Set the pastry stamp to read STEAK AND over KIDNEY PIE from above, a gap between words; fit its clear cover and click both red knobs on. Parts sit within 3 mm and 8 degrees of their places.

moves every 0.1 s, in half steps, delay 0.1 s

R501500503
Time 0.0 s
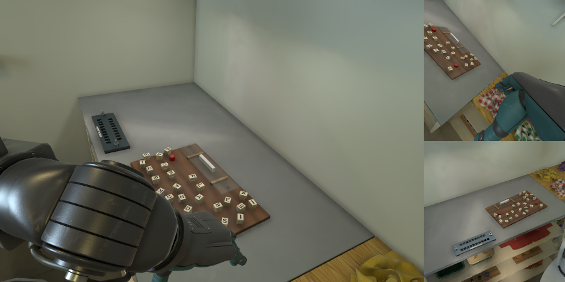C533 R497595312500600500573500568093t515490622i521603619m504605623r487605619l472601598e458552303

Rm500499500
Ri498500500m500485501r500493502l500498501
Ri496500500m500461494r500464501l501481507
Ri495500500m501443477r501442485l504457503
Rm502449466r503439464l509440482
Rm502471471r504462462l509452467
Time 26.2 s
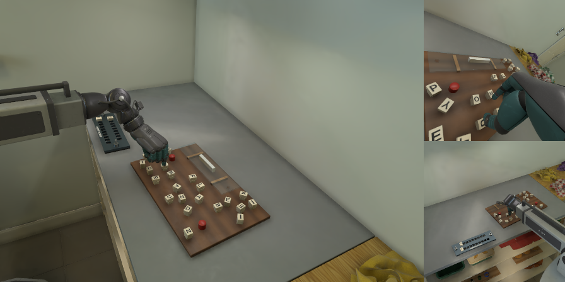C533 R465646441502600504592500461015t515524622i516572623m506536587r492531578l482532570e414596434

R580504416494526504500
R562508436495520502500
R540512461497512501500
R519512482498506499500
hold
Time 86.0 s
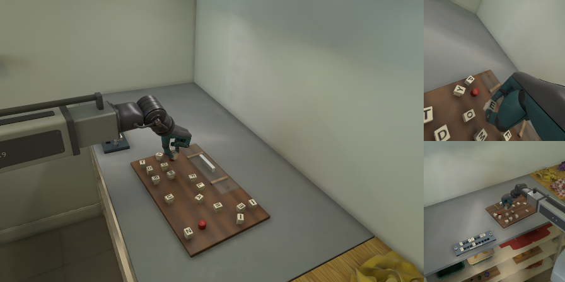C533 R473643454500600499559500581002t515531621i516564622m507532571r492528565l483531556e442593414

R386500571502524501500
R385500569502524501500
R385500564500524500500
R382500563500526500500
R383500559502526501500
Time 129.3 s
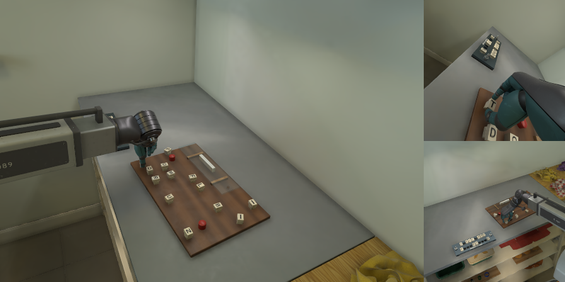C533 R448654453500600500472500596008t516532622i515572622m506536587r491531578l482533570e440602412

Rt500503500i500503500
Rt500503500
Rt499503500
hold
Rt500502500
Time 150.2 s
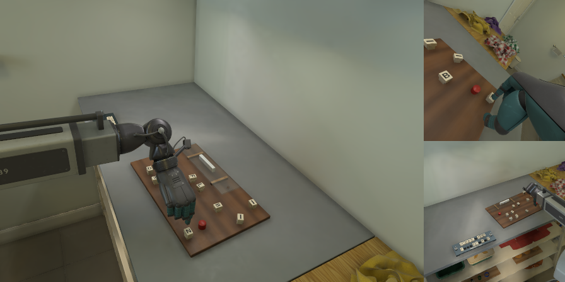C533 R490648384499600501555501416016t515524622i515572623m506536587r491531578l482532570e451597393

R514500480
R504502495498504499500
R502502501
hold
hold
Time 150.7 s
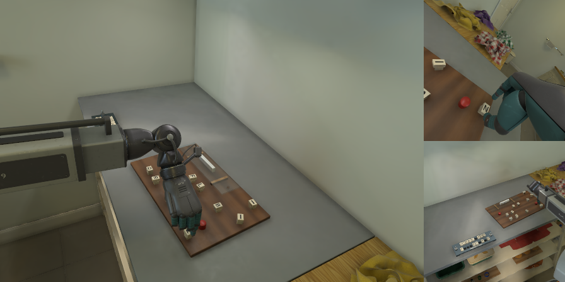C533 R492649380500600500550500413016t515524622i515572623m506536587r491531578l482532570e453597392

hold
hold
R502510501500498500500
R501522503
R501528503
R502526501
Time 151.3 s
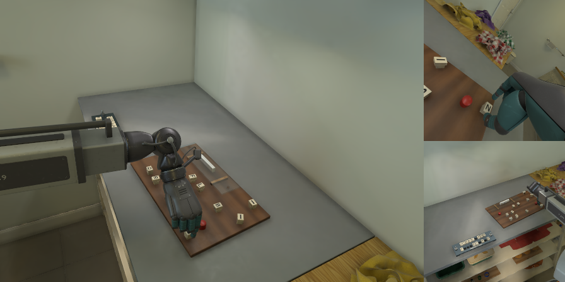C533 R493651380500600500551500414016t515524622i515572623m506536587r491531578l482532570e453599392

R502516501
hold
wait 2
Rt500503500i500498500
Rt500505500i500497500
Ri500497500
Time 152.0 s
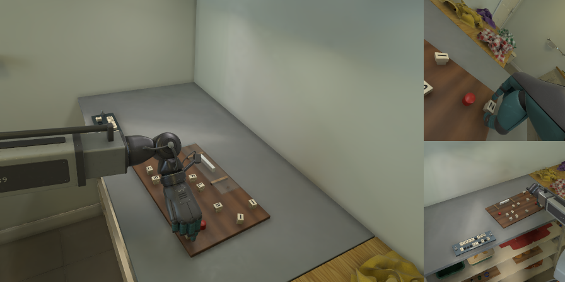C533 R493654380500600500551500414012t515526622i515570623m506536587r491531578l482532570e453602392

Rt500504500i500497500
Rt500504500i500496500
Rt500504500i500496500
Rt499504500i500495499
Rt500502499i500497499
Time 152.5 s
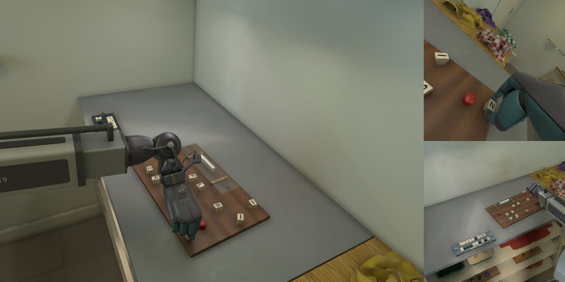C533 R493654380500600500551500414006t515530622i515566623m506536587r491531578l482532570e453602392

Rt501508497i501492498m500499497r500499497l500500499
Rt502514495i502486497m500498496r500499496l501499496
R499492502t502515495i502486497m500498496r500499496
R498474504i502486497m500498496r500499496l502500496
R486460522500492500500m500498496r500499496l502500496
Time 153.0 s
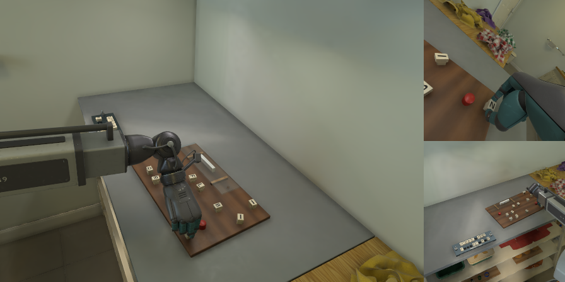C533 R492653380500600500551500414003t515532622i515565622m506535583r492530575l483531566e453602392

R464450554500482500500m500499496r500499496l501500496
R440458583500474500500m500499496r500499496l501499496
R429476599500468500500m500499496r500499496l500499496
R423492608500466500500m500499496r500499496l500500497
R424498610500464500500m500499496r500499496
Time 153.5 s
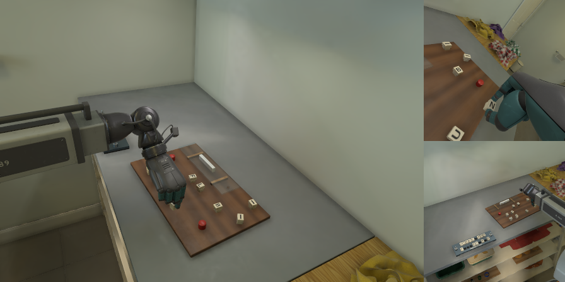C533 R479643399500600499567499426002t515532622i515565622m506533577r492529569l484530559e439593401

R424500610501464503500m500499496r500500496l500501498
R422502609501464503500m500499496
R421502611502464501500
R422500609502466501500m500500497r500500497
R424500608501466503500
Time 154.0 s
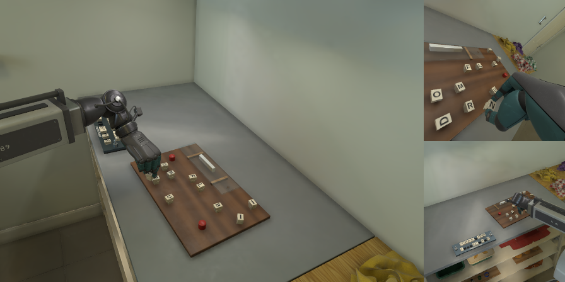C533 R458643427501600499587498451002t515532622i515565622m507532572r492528566l483531557e417593418

R424502610501464503500
R424502608502464501500
R422502609502464501500
R424502610501464503500
R423502612503464503500
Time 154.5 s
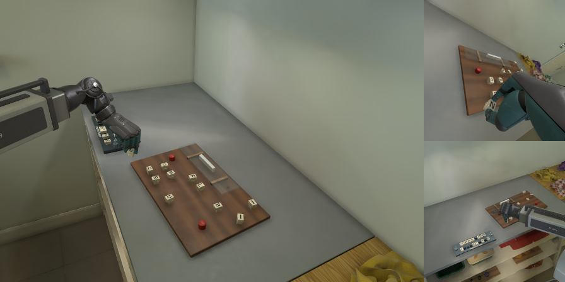C533 R437643456501600498598498481002t515532622i515565622m507532570r492528565l483531556e399593434

R424500610504464502500
R423500612502464501500
R424500610501464503500
R424500610501464503500
R424502610502464501500
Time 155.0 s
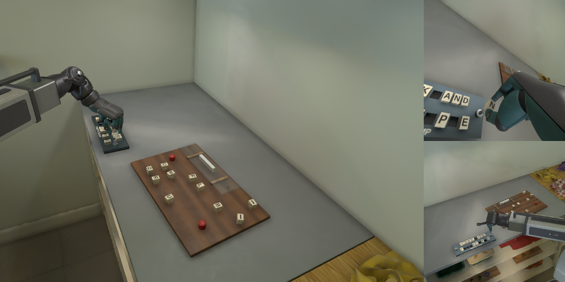C533 R416643485501600499599499513002t515532622i515565622m507532570r492528565l483531556e384593452

R424504610502464501500
R429512604501466503500
R436524592501470503500
R452530573504476502500
R471530544502486501500
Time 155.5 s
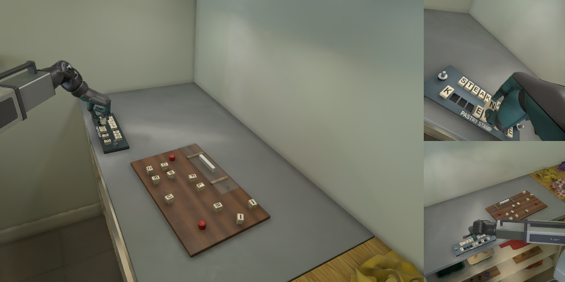C533 R397647511501600499591500541002t515532622i515565622m507532570r492528565l483531556e371595471

R488522521502494501500
hold
R502502501
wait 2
R502502501
R501506498
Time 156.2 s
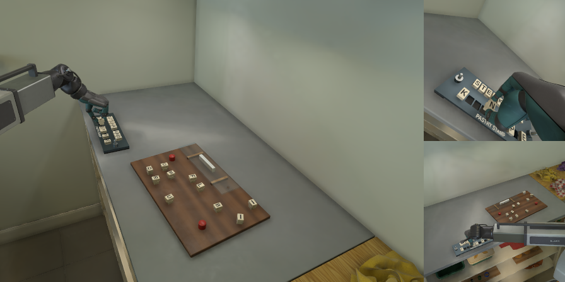C533 R394650516501600500589499545002t515532622i515565622m507532570r492528565l483531556e368599475

R499510497
R501512498
R502512501
R502510501
R503510499
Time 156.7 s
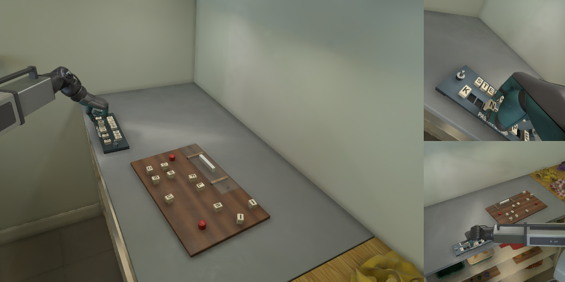C533 R394653515501600500589499545002t515532622i515565622m507532570r492528565l483531556e368601475

R503510499
R503512499
R503512499
R503510499
hold
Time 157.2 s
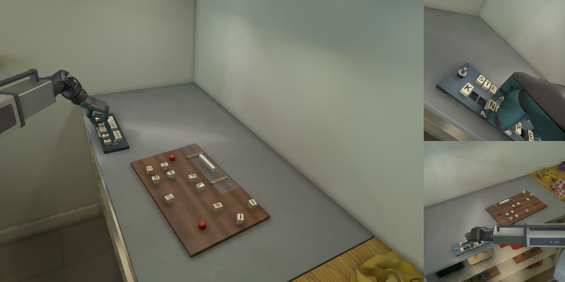C533 R394656515501600500589499545002t515532622i515565622m507532570r492528565l483531556e368604475

hold
Rt502512496i502488498
Rt501505498i501495499r500500499
Rt500499500i500500499r500500501
Ri500501500r499500500
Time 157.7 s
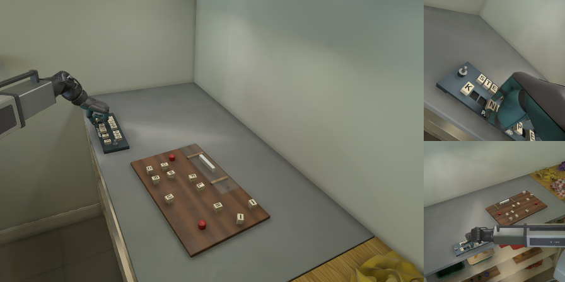C533 R394656515501600500589499545003t515531622i516565623m507532570r492528565l483531556e368604475

Rr500500499
Rt500499500i500501500r500500499
Rt500498500i500502500
Rt500497500i500503500
Rt500497500i500502500
hold
Ri500499500
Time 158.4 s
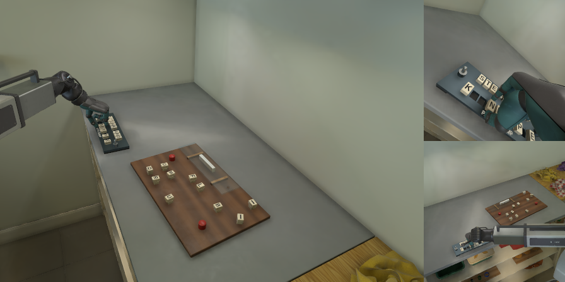C533 R394656515501600500589499545008t515527622i516569623m507532570r492528565l483531556e368604475

Ri500498500
hold
R503484497500502500500t500501500
R510466493500504500500
R539462467500516500500t500498500i499501500m500500503r500500503l500500505
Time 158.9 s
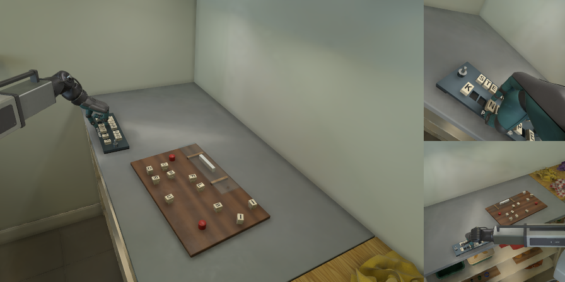C533 R394655515501600500589499545008t515527622i516567623m507532570r492528565l483531556e368603475

R573468436500532500500i499503500m500502511r500500505
R596480414500542500500m500502508r500502508l499500507
R603492408500546500500m500501506l500499507
R608498406498548499500i500501500m500501503l499501508
R608500406498548499500i500501500m500501503r499502505l500502507
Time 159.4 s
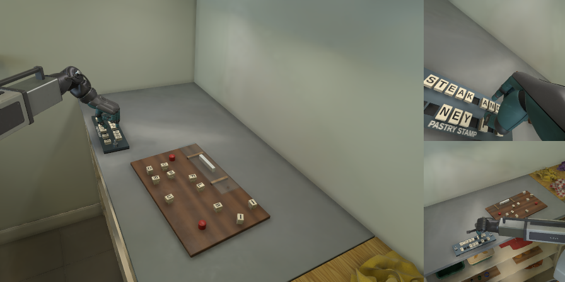C533 R412649499501600500598499518011t515525622i515569623m507533579r492530573l483531564e380598465

R607500404498548499500m500501503r499501503l500502504
R610500403498550499500m500501503r499501502
R609500405498548499500m500501503r500500501l500500501
R608500406498548499500m500501503
R607500406500548500500m499502503
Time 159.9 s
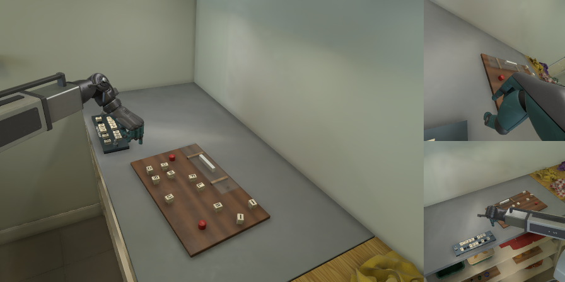C533 R440649474500600500597500475012t515525622i515570623m507535583r491531578l482532570e402597454

R609500405500548500500
R610500403498548499500
R609500405498548499500m500500501
R608500406499548497500
R608500406499548497500
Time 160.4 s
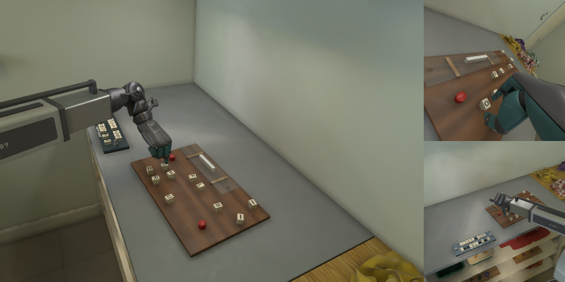C533 R471648446499600500574501433013t515525622i515570623m506536587r491531578l482532570e435597441

R609502405498548499500
R607500404498548499500
R610500403498550499500
R609500405498548499500
R608502406498548499500
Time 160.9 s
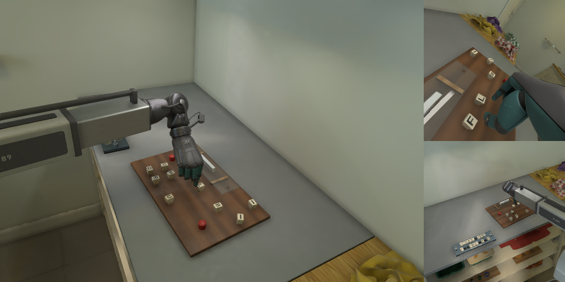C533 R496648423500600500543500410013t515525622i515570623m506536587r491531578l482532570e461597431

R607502406498548499500
R600500411498544499500
R592500419499540497500
R569500439499532497500
R546500462500520500500
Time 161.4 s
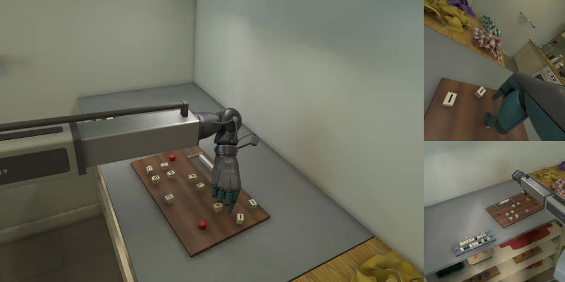C533 R522649399500600500503500400013t515525622i515570623m506536587r491531578l482532570e495598416

R522500479500510500500
R507500494
hold
hold
hold
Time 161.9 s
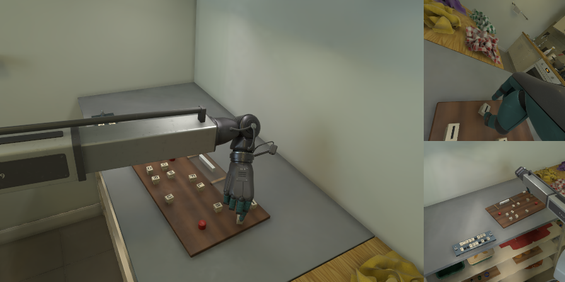C533 R528649394500600500493500400013t515525622i515570623m506536587r491531578l482532570e503598412

R502510501
R502522501500498500500
R500528500
R500526500
R500516500
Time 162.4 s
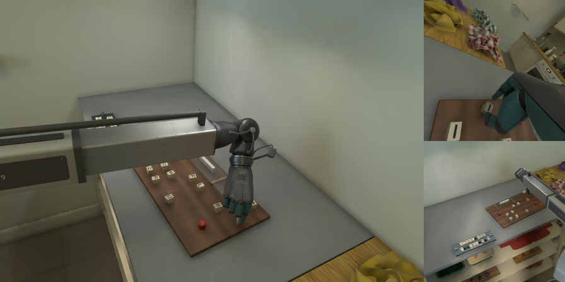C533 R528652394500600500494500400013t515525622i515570623m506536587r491531578l482532570e503601412

hold
hold
Rt500501501i500495500
Rt500504500i501492499
hold
Rt500505500
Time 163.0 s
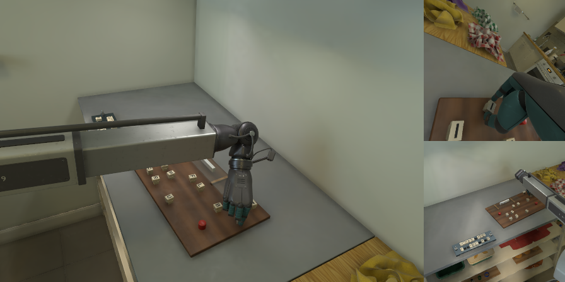C533 R528654394500600500494500400010t515526622i515566623m506536587r491531578l482532570e503603412

Rt500501500i500503501
Rt500506498i500497499m500499498r500500498l501500499
Rt501511496i501490498m500498496r500499496l502499496
Rt502513495i502486497m500498496r500499496
R499498502t501512496m501498496r500499496l502499496
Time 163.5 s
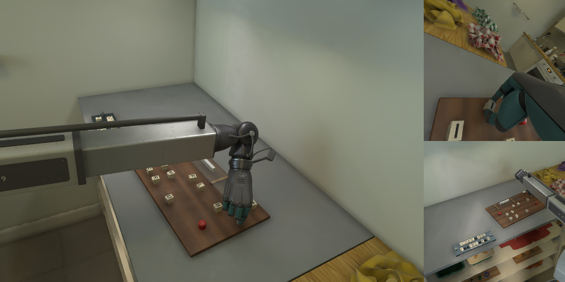C533 R528654394500600500494500400005t515530621i515564622m506535585r491531577l482532569e503603412

R498482504t501512496i502487497m501498496r500499496l502499496
R492464507500496500500m500498496r500499496l501499496
R463454529500480500500m500499496r500499496l501499496
R431452556500464500500i502487497m500499496r500499496
R406464576500454500500m500499496r500499496l501500498
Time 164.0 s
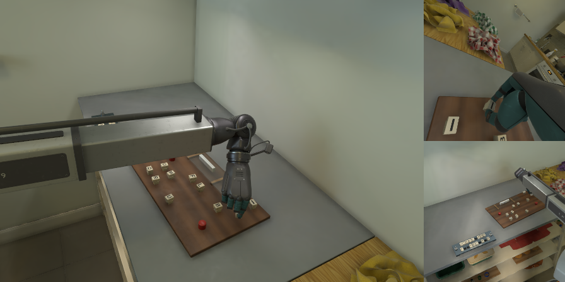C533 R525648397500600500500500400003t515531621i516564622m507533579r492530572l484530562e499597414

R399484582500450500500m500499496r500499496l500501498
R396496584500448500500
R396500584499448502500m500500497r500500496l500501499
R396500584499448502500
R397500583502448501500m500500497r500500496l500501499
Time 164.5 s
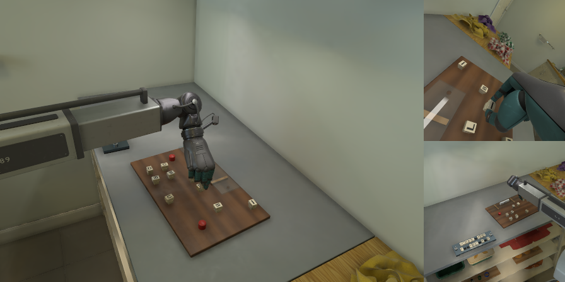C533 R498643418500600499544499410002t515531621i516564622m507532574r492528567l483530558e463593427

R396500584502448501500
R396500584501448503500
R395500586501446503500m500501498
R395500586502446501500
R395500586502446501500
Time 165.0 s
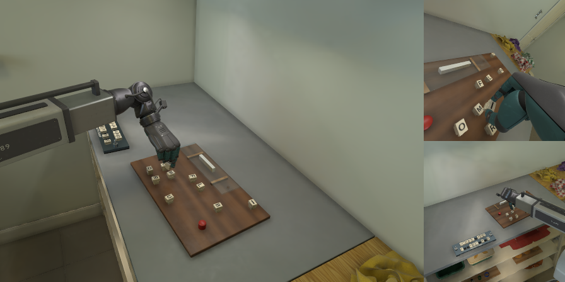C533 R470643441500600499581499441002t515531621i516564622m507532571r492528564l483531557e429593436

R395502586501446503500
R396502584501448503500
R396500584501448503500
R395500586502446501500
R397500587504446502500
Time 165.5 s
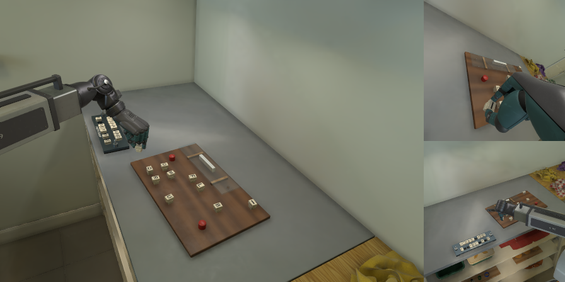C533 R442643463501600498599499486003t515531621i516564622m507533570r492528564l483531557e402593442

R395504586503446503500
R398506585501448503500
R408518577501454503500
R425528565501460503500
R449532545501472503500
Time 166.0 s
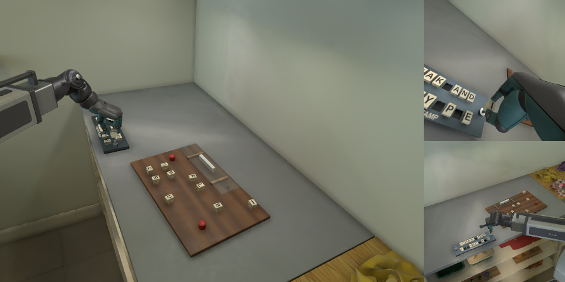C533 R415645485501600499595499532003t515531621i516564622m507533570r492528564l483531557e382594449

R472528527501484503500
R492516512
R501506503
R503502499502500501500
hold
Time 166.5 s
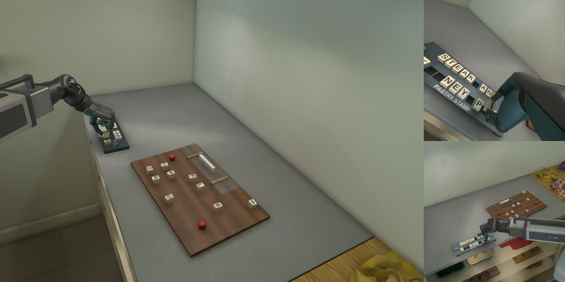C533 R407650492501600499589500545003t515531621i516564622m507533570r492528564l483531557e378599452

hold
hold
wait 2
R500504500502502495500
R499508497503502488500
R499510497503502488500
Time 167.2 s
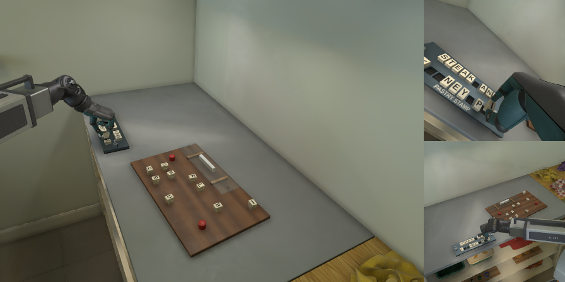C533 R407651492503600501589497545003t515531621i516564622m507533570r492528564l483531557e376601451

R500510500
R501512498
R503512499
R503512499
R502512501
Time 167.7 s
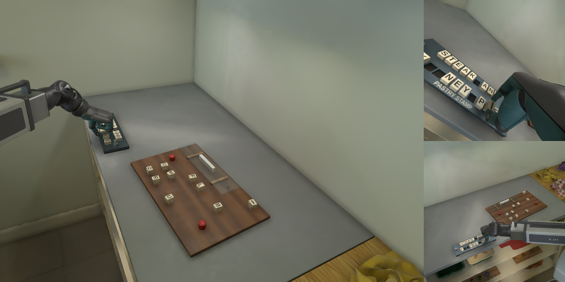C533 R406654491507600501590493544003t515531621i516564622m507533570r492528564l483531557e374603451

R502512501t502512497
R503510499
R503506499
hold
hold
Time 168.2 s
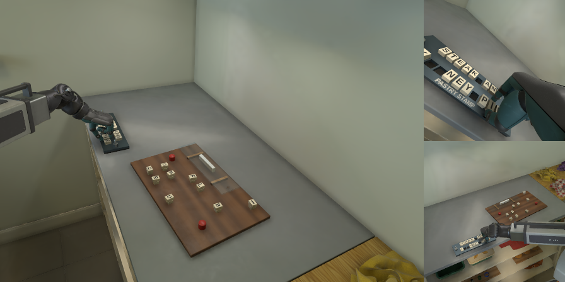C533 R406656491507600502590493544003t516531621i516564622m507533570r492528564l483531557e374605451

Rt501508498i501490498
Rt500502499i500497499r500500499
Rt500499500i501500500r500500501
Ri500501500r499500500
Rt500499500r500500499
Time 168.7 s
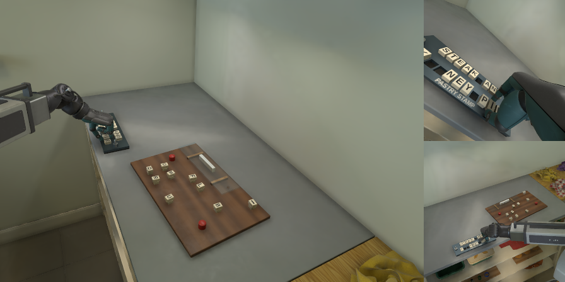C533 R406656491507600502590493544004t515530621i516565623m507533570r492528565l483531557e374605451

Rt500498500r500500499
Rt500495500i500502500
Rt500493500i500504500
hold
Rt500494501i500502500
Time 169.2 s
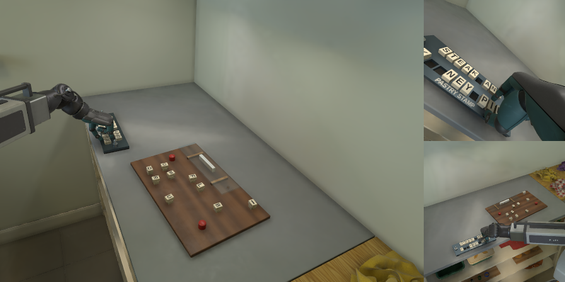C533 R406656491507600502590493544009t516527621i516569623m507533570r492528565l483531557e374605451

R503496499
R505482498
R514466493500496500500t500500501m500500503r500500503l500500502
R547456473498484499500t500502500m500501510r500500505l500500508
R581458451496472500500m500501507r499502508l500500505
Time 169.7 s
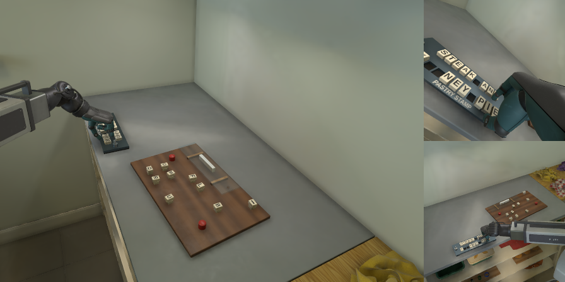C533 R407653491507600501589493545014t515522622i516570623m507533570r492528566l483531557e375602450

R606472436496466500500i499501500m499503511r499501506l500501508
R615488431496464498500l499501505
R615498429495462498500m500502507r500501503l499501504
R616500428495460498500r500501503l500501502
R615500431495460496500m500501503l500501502
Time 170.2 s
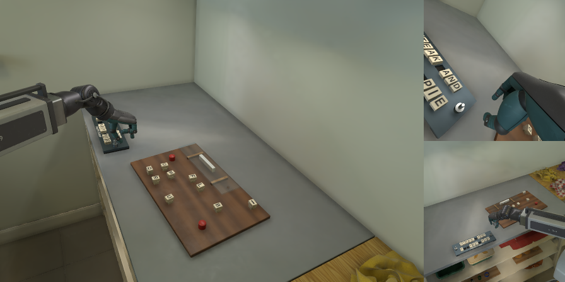C533 R433647475507600499572495570014t516524622i515571623m506535584r491530575l482532566e400597431

R615500431496462494500r500501502l500500504
R615500429496462494500
R615500429495462496500l500500501
R618500428495460496500l501500501
R615500431496460494500
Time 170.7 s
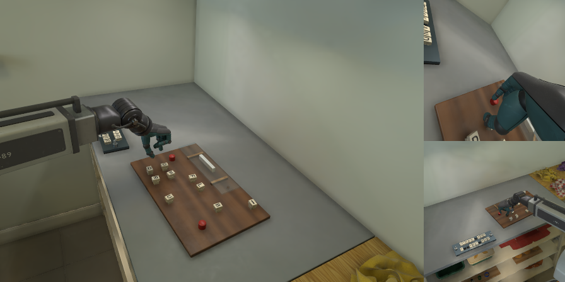C533 R463647456511599499543496590015t516524622i515571623m506536587r491531578l481532570e430597413

R615500429496460494500
R615502429496460494500
R615502431496462494500
R615500429497462492500
R614500429497462492500
